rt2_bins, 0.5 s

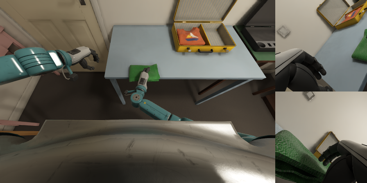R 496 -52 9, 67 -25 -69, 65 -24 72, 61, tips 15 10 124, 21 86 125, 4 85 125. L 451 228 178, 24 -10 -97, -89 38 -26, 28, tips 15 -25 124, 21 -68 125, 4 -69 125. Base. Head 1 66. Camera 130 1 554, 41 0 -91, 1 -100 0

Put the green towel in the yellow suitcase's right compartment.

0 124 129 131 128 128 128 137 128 133 128 128 122 128 128 122 128 128 128 128 128 128 128 180 128 128 128 128 128 128 128 128 128 128 128 128 128 128
